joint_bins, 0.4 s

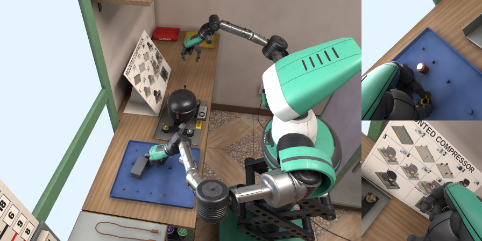R joints 99 93 -66 102 89 -75 9, 486 -477 1039, -1 0 -100, 100 0 -1, 30, tips 15 16 125, 15 78 125, 6 44 74, -10 40 66, -21 39 59. L joints 105 29 -109 101 52 -61 81, 566 23 820, 0 0 -100, -99 11 0, 3, tips 15 -33 124, 16 -60 125, 7 -43 68, -10 -40 61, -21 -39 55. Torso joints 191. Base. Camera 374 719 1848, 9 -68 -73, -99 -14 0

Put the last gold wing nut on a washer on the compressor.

128 128 128 128 128 128 128 81 128 128 128 128 128 128 128 128 128 128 128 128 128 128 128 139 106 137 140 138 97 155 0 128 128 128 128 128 128 128 128 125 128 127 127 128 127 125 128 128 128 128
